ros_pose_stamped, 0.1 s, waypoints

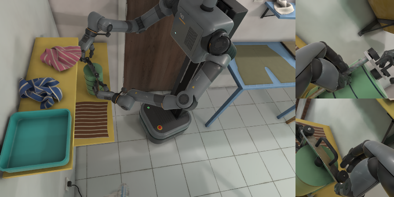R 630 -205 234, 5 2 -100, 88 47 5, 34, tips 17 21 123, 26 72 124, 6 72 124, -13 40 67. L 617 -76 148, 2 -100 1, -100 -2 0, 0, tips 17 -42 123, 24 -53 124, 6 -51 123, -13 -55 120. Base. Camera 768 619 1026, -36 -45 -82, -88 45 14
right_pose: {position: {x: 0.6299, y: -0.2046, z: 0.2342}, orientation: {x: 0.515, y: 0.857, z: 0.019, w: 0.017}}
right_gripper: {position: 0.0343}
right_thumb: {thumb_x: 0.0169, thumb_y: 0.0211, thumb_z: 0.1234}
right_index: {index_x: 0.0258, index_y: 0.0720, index_z: 0.1241}
right_middle: {middle_x: 0.0056, middle_y: 0.0717, middle_z: 0.1241}
right_ring: {ring_x: -0.0131, ring_y: 0.0404, ring_z: 0.0666}
left_pose: {position: {x: 0.6175, y: -0.0760, z: 0.1480}, orientation: {x: 0.504, y: -0.491, z: 0.508, w: 0.496}}
left_gripper: {position: 0.0000}
left_thumb: {thumb_x: 0.0171, thumb_y: -0.0417, thumb_z: 0.1227}
left_index: {index_x: 0.0240, index_y: -0.0527, index_z: 0.1239}
left_middle: {middle_x: 0.0056, middle_y: -0.0511, middle_z: 0.1233}
left_ring: {ring_x: -0.0133, ring_y: -0.0555, ring_z: 0.1202}
base: {forward: 0.0000, left: 0.0000, turn_left: 0.000}

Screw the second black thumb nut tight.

right_pose: {position: {x: 0.6296, y: -0.2049, z: 0.2339}, orientation: {x: 0.443, y: 0.896, z: 0.021, w: 0.016}}
right_gripper: {position: 0.0350}
right_thumb: {thumb_x: 0.0168, thumb_y: 0.0208, thumb_z: 0.1235}
right_index: {index_x: 0.0261, index_y: 0.0720, index_z: 0.1241}
right_ring: {ring_x: -0.0131, ring_y: 0.0404, ring_z: 0.0667}
left_pose: {position: {x: 0.6167, y: -0.0756, z: 0.1486}, orientation: {x: 0.503, y: -0.490, z: 0.512, w: 0.495}}
left_thumb: {thumb_x: 0.0219, thumb_y: -0.0652, thumb_z: 0.1116}
left_index: {index_x: 0.0220, index_y: -0.0350, index_z: 0.1151}
left_middle: {middle_x: 0.0056, middle_y: -0.0526, middle_z: 0.1248}
left_ring: {ring_x: -0.0133, ring_y: -0.0520, ring_z: 0.1186}
base: {forward: -0.0004, left: 0.0000, turn_left: 0.000}
